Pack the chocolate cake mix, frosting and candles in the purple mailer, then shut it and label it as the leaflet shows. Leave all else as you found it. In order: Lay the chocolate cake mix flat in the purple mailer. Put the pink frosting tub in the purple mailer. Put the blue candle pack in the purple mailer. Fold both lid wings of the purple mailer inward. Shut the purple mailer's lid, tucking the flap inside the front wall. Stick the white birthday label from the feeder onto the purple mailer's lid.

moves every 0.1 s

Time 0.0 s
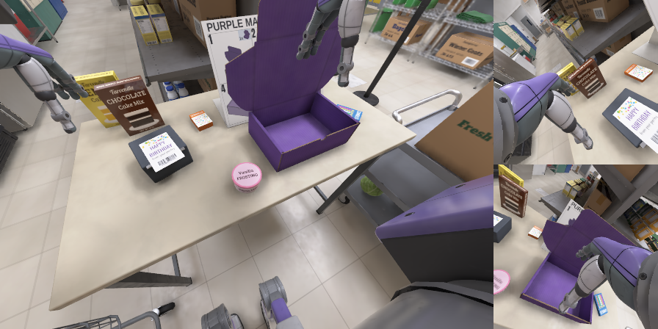C554 R534530335500600500461500592096t515488623i521606624m504606625r487607622e609484275 L415544322500600500539500408096t515512623i521394624m504394625r488393622e388531243

Lm500501500r500501500
L499499507501499501500t500494501i500506501m500506500r500506500
L498498518503498501500t500489501i500511501m500512500r500512500
L497496531505498502500t500488501i500512501m500512500r500512500
L496494541507497503500t500487500i500512500m500512500r500512500
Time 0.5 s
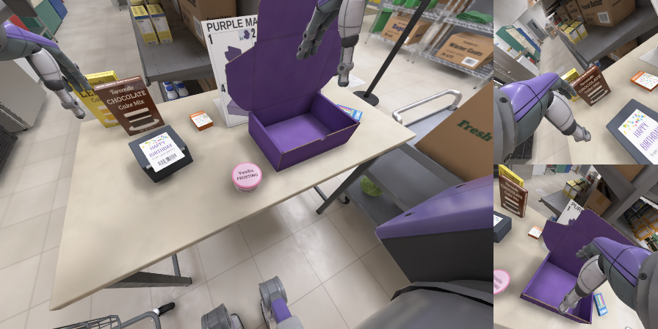C554 R534529335500600500461500592096t515488623i521606624m504606625r487607622e609484275 L414543332498600505542506409079t515500624i521407626m504406625r488406622e391531248

L496493546508496504500t500494501i500503500m500501500r500506500
L496493548508496504500t501480500i500510500m500506500r500505500
L495497548508496504500t500498500i500502500m500504500
L495502549508496505500t500489499i500506500e521496525
L496506542507496504500t499507499i500498500m500501500e518497519
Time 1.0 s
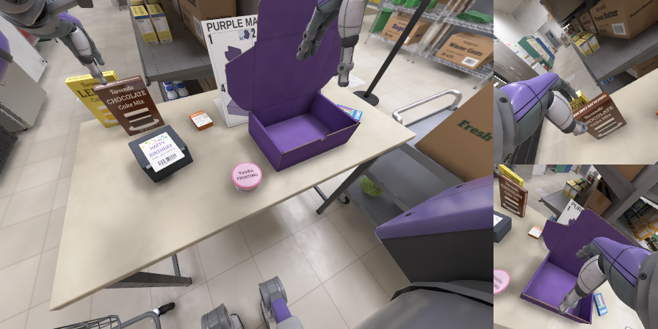C554 R534529335500600500461500592096t515488623i521606624m504606625r487607622e609484275 L411541358490598517547520414057t515486625i521416626m504413625r488413622e401529262

L498505530506497503500
L499504518504498502500
L499503510503499501500t500503500
L499502505
hold
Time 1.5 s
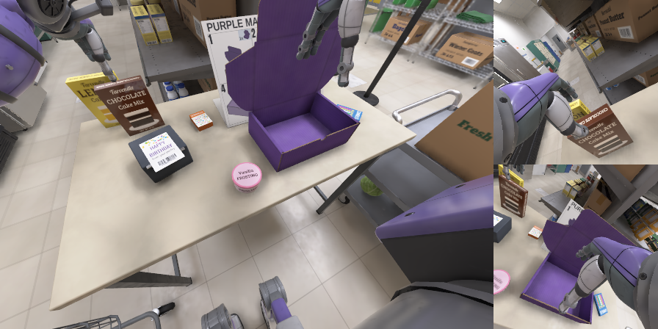C554 R534530335500600500461500592096t515488623i521606624m504606625r487607622e609484275 L410543366487597522549526417065t515493624i521413626m504413625r488413622e406529267

L500500501
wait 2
L500501500
L500506500
L500511500
L500517500
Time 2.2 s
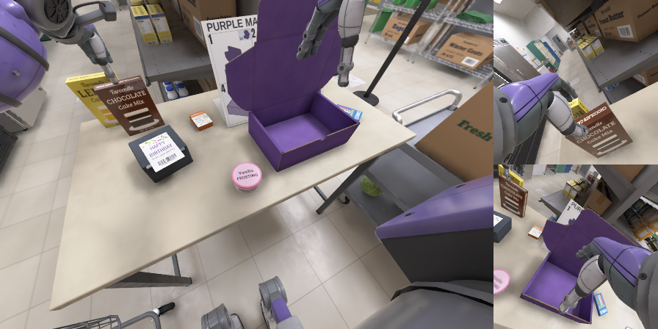C554 R534530335500600500461500592096t515488623i521606624m504606625r487607622e609484275 L410545366487597522549526417065t515493624i521413626m504413625r488413622e406530267

L501522499500501501500
L500524500
L500523500
L500519500
L500514500
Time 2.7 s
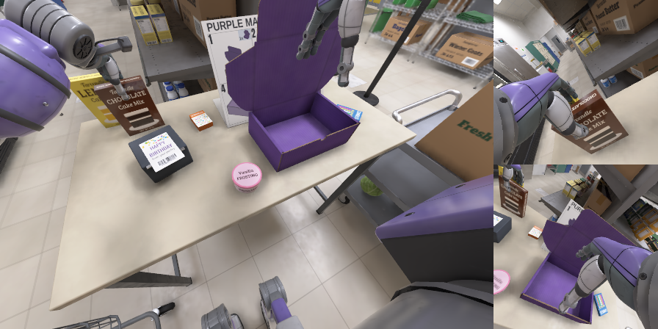C554 R534530335500600500461500592096t515488623i521606624m504606625r487607622e609484275 L410557366486596522548526416065t515493624i521413626m504413625r488413622e405537265

L500508500
hold
hold
Lt500497500i500501500m500503500r500503500
Lt500494500i500504500m500505500r500505500
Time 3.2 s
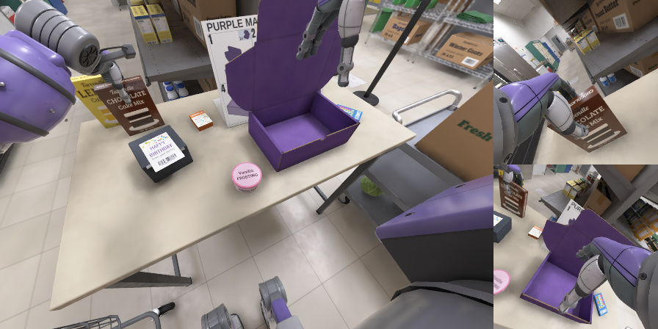C554 R534530335500600500461500592096t515488623i521606624m504606625r487607622e609484275 L410559366486596523548526416064t515493624i521413626m504414625r488413622e405538265

L499500500m500505500r500505500
Lt500495500i500504500m500505500r500505500
Lt500496500i500504500m500505500r500505500
Lt500496500i500504500m500505500r500505500
Lt500496500i500505500m500505500r500505500
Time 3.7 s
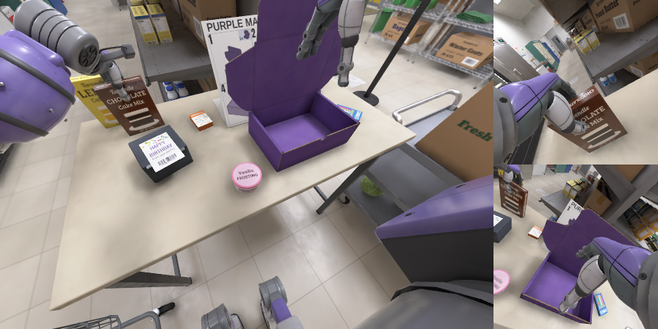C554 R534530335500600500461500592096t515488623i521606624m504606625r487607622e609484275 L410559366486596523548526416049t515485624i521420626m504422625r488422622e405538264

Lt500496500i500505500m500505500r500505500
Lt500496500i500506500m500505500r500505500
Lt500496500i500506500m500505500r500505500
Lt500496500i500506500m500505500r500505500
Lt500496500i500506500m500505500r500505500
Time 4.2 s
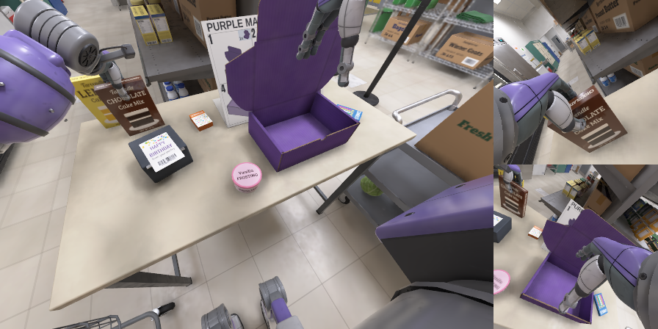C554 R534530335500600500461500592096t515488623i521606624m504606625r487607622e609484275 L410559366486596522548526416035t515480624i521429626m504430625r488430622e405538264

Lt500501500i500507500m500505500r500505500
Li500507500m500505500r500505500
Li500507500m500505500r500505500
Li500507500m500505500r500505500
Li500501499m500506500r500505500
